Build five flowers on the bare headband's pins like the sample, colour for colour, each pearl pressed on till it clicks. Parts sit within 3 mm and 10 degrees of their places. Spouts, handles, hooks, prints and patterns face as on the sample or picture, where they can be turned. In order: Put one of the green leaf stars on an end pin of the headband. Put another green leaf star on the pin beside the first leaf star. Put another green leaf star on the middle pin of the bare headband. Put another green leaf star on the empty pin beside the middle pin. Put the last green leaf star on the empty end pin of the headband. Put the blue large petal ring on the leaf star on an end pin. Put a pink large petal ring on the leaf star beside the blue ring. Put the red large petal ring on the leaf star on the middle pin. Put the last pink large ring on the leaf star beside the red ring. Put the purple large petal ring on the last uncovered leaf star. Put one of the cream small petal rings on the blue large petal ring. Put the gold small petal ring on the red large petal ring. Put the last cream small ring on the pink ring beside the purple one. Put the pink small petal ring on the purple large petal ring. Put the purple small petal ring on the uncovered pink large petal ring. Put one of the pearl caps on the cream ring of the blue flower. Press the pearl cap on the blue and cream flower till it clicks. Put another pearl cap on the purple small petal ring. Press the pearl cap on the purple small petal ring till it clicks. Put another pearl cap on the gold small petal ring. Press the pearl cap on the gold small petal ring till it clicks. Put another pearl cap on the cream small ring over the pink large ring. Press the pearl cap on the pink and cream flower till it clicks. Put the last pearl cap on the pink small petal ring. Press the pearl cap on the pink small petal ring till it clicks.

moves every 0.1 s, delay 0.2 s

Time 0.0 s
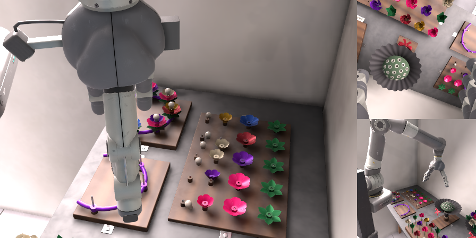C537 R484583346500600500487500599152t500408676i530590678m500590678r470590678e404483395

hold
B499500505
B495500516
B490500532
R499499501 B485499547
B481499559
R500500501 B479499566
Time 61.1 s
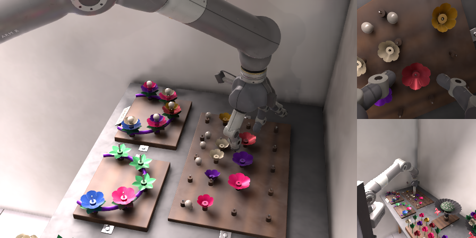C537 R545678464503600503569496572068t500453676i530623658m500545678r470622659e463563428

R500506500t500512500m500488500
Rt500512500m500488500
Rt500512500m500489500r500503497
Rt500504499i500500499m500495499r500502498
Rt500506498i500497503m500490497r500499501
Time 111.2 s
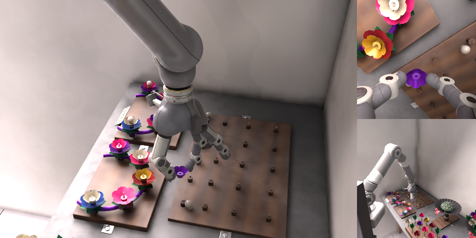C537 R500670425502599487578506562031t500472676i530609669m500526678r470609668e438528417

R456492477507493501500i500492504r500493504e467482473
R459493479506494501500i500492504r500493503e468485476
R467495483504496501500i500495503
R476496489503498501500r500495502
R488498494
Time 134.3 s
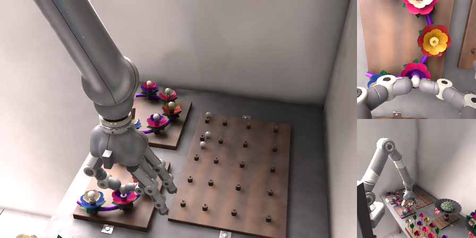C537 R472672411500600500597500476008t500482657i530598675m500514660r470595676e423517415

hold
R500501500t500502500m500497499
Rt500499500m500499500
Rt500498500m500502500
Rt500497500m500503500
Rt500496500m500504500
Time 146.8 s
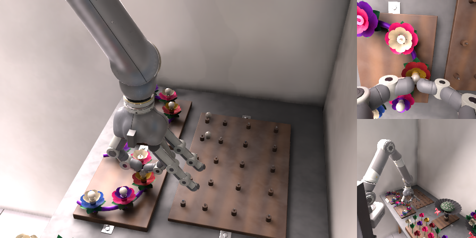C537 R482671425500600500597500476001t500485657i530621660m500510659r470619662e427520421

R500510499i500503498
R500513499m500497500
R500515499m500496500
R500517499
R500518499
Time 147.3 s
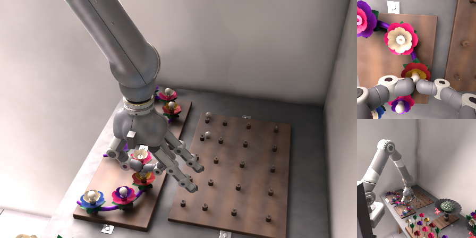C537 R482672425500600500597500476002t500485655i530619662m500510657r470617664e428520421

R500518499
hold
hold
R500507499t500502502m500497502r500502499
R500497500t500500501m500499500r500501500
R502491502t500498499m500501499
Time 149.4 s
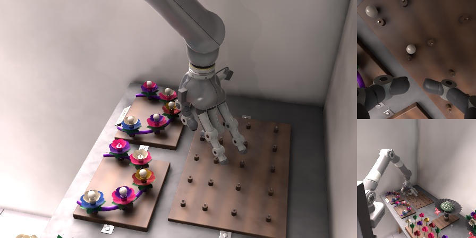C537 R517677467499600500556500417019t500477658i530625657m500520660r470624658e446543450

R508502509
R503501503
hold
hold
R499507500
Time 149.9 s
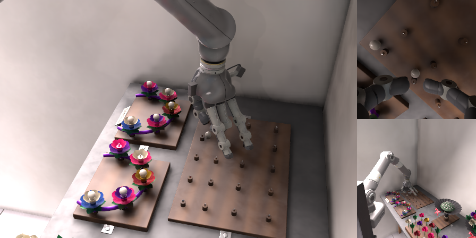C537 R522678472500600500552500414019t500477658i530625657m500520660r470623659e447547453

R499514500
R500515500
R500512500
R500508500
R500506500
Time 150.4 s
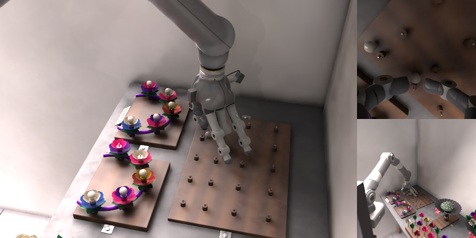C537 R522683472500600500552500414019t500477658i530625657m500520660r470623659e449549454

hold
hold
hold
R500500499t500505500m500496500r500502498
R500501499
Rt500505500m500495500
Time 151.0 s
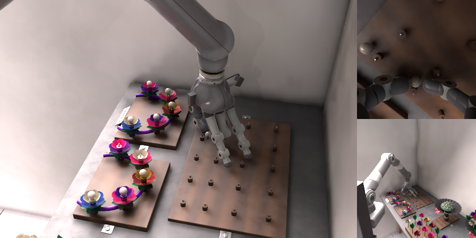C537 R522685472500600500552500414019t500477658i530625657m500520660r470623659e450551454

Rt500504500m500495500r500502498
Rt500503500m500495500
Rt500499499i500499501m500498499r500502498
Rt500501498i500493506m500496497r500499501
R500499500r500494505
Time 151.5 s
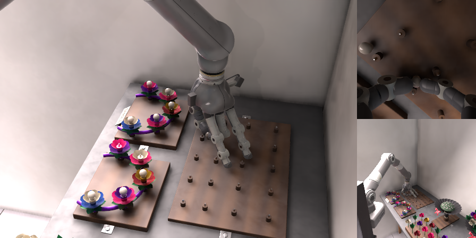C537 R522685472500600500552500414009t500482658i530625657m500515660r470622660e450551454

R500493500t500504498i500492506m500495497r500492507
R499485499500499500500i500492506m500495498r500491507
R494476496500495500500i500492506r500493505
R488471491500491500500i500492505r500495503
R480475485500487500500i500492505r500497502
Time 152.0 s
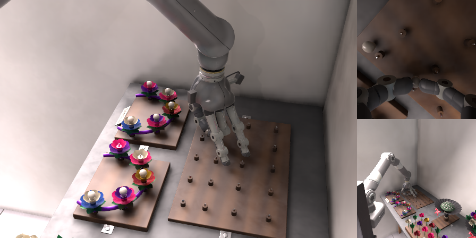C537 R522682472500600500552500415009t500482657i530615664m500514659r470613666e449549454

R473482480500484500500i500492505r500496502
R470489477500483501500i500492505r500495503
R468494476500483501500i500492504
R468497476500483501500r500495502
R467498477500483501500e486482479
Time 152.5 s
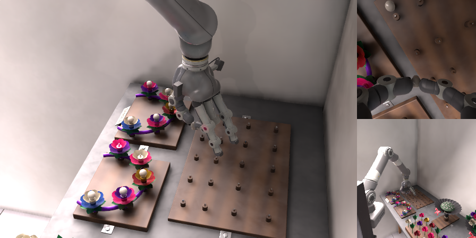C537 R510671464501600500572500431009t500482657i530603673m500514660r470606671e440534446

R468498476500483500500i500497501r500496502e486483479
R468499475500483500500i500497501r500494503e486484481
R468499476499483501500e486485483
R469499477499484501500
R473499480500488501500
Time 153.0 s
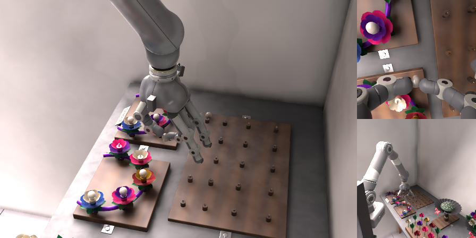C537 R492670451501600501591499458009t500482657i530595676m500514660r470599675e431524435

R479499484500493501500
R489499491
hold
hold
hold
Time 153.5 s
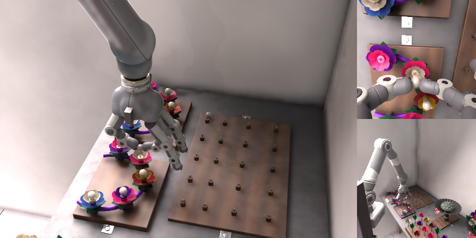C537 R479669441500600500597500476009t500482657i530595676m500514660r470595676e425518428

R500504500
R500507500
R500507500
R500506500
R499504500
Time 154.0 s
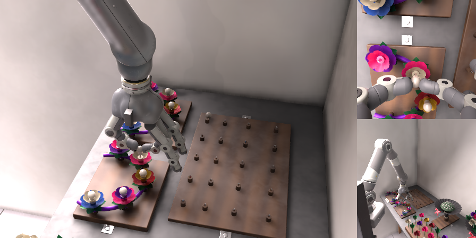C537 R479671441500600500597500476009t500482657i530595676m500514660r470595676e427520429

R500502500
R500501500
hold
hold
Rt500503499m500496498
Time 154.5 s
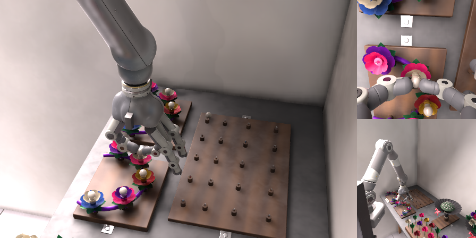C537 R479673441500600500597500476009t500482657i530595676m500514660r470595676e428520429

R500501500t500501500m500499500
Rt500499500m500501500
Rt500498500m500502500
Rt500496500m500503500
R500499500t500496500m500504500
R500495500i500504498r500504498
R500492500t500499500i500515492r500516491
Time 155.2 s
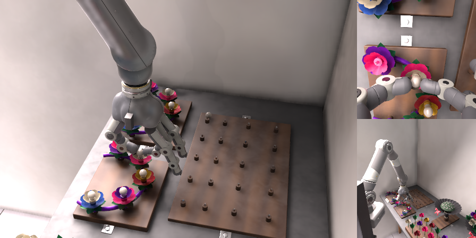C537 R479673441500600500597500476013t500480658i530595676m500516660r470595676e428520429

R500494500i500517491m500501500r500519489
Ri500520487m500501500r500518488
Ri500516489r500514489
Ri500511491r500510492
Rt500504500i500506495m500496500r500507494
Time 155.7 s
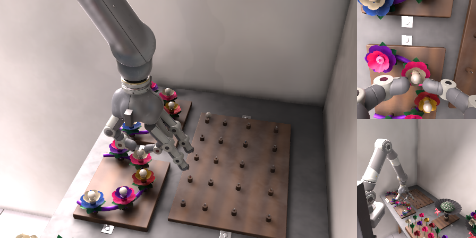C537 R479671441500600500597500476018t500478657i530612666m500519660r470613666e426519429

Rt500505500i500502498m500495500
Rm500495500
Rt500504500m500495500
Rt500503500m500495500
R500501500t500503500m500495500
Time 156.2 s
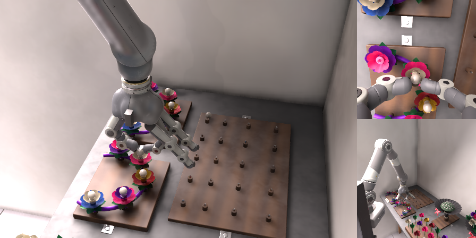C537 R479671441500600500597500476010t500482658i530622660m500516660r470624657e426519429

Rt500504500m500495500
Rt500499500m500499500
R499501500t500502498i500501499m500495497r500498502
R499503500i500499500r500496503
R500504500t500503499i500499501m500495498r500496504
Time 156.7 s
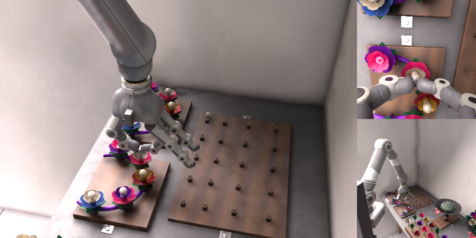C537 R479671441500600500597500476002t500485658i530622659m500510660r470624657e426519429

R500507500r500496504
R499509500i500502499m500497500r500496504
R499512500m500496499r500496503
R499515500r500499500
R500517500i500498502r500501499
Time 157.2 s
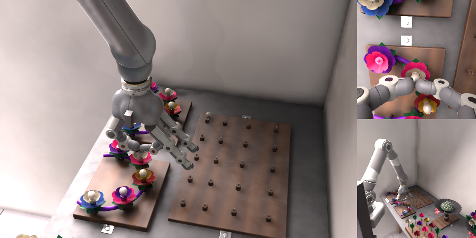C537 R479671441500600500597500476001t500485656i530620661m500509658r470620661e427520429

R500518500i500496503r500499501
R500518500i500498502
hold
hold
R499507500t500501502m500497502
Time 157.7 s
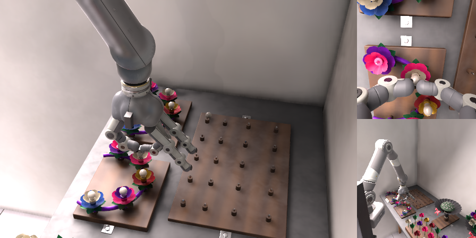C537 R479672441500600500597500476002t500484653i530617664m500510655r470617663e428520429

R500497500t500500501m500499500r500501499
R502491503500499500500t500498499m500501499
R505487508t500495499m500506500r500502499
R514491518500498500500t500495502i500503497m500509503r500505496
R524499528500497500500t500496503i500505495m500508504r500505495
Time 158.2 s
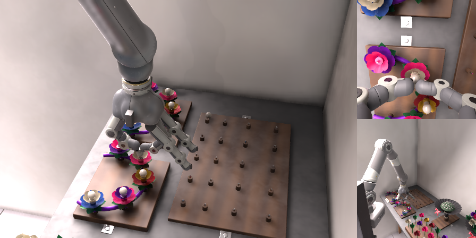C537 R479670442500600500597500476001t500484654i530618663m500509655r470617664e426519429

R530505535500495500500t500497503i500505496m500506503r500505496
R531506538500494500500r500504497
R531506539500494500500t500498501m500502501r500502498
R532506539500494500500i500505496
R532506538500494499500t500499501r500501499
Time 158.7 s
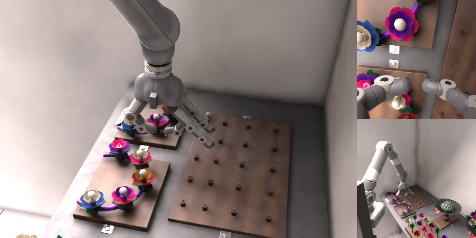C537 R492670457500600500599500483017t500479657i530620661m500519659r470624658e432525436

R531506538500494499500
R531506538501495499500
R531507538501495499500
R530507537501494499500
R528507535500495499500
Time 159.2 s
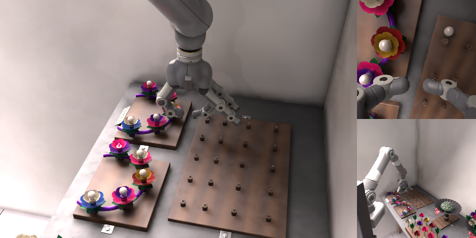C537 R512673480499600500600501495019t500477658i530624657m500520660r470625657e445542448

R522509526500496499500
R514511516
R507507507
hold
hold
